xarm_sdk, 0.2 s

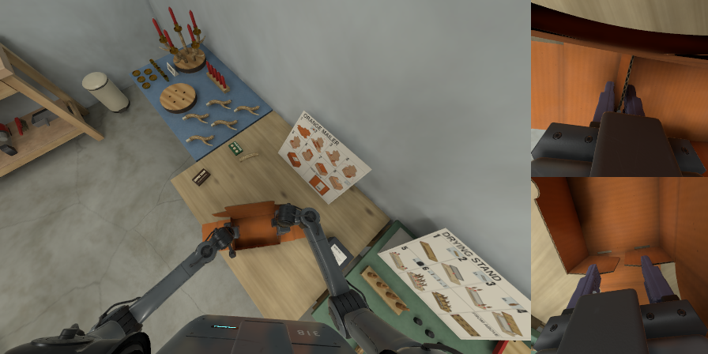R 309 -54 88, -8 9 -99, 98 21 -6, 62. L 285 171 29, 24 -1 -97, 17 -98 5, 18. Base. Camera 216 3 966, 36 2 -93, 6 -100 0
right.set_servo_cartesian([309.3, -53.7, 87.7, -176.3, -6.1, 101.6])
right.set_gripper_position(561)
left.set_servo_cartesian([285.0, 171.5, 29.4, 177.1, -13.7, 10.3])
left.set_gripper_position(162)
base.move(0.0, 0.0, 0.0)

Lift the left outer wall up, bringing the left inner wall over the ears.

right.set_servo_cartesian([309.4, -53.9, 78.2, -179.0, -6.3, 101.4])
right.set_gripper_position(368)
left.set_servo_cartesian([284.6, 172.8, 61.5, 177.1, -13.7, 10.3])
base.move(0.1, 0.1, 0.0)
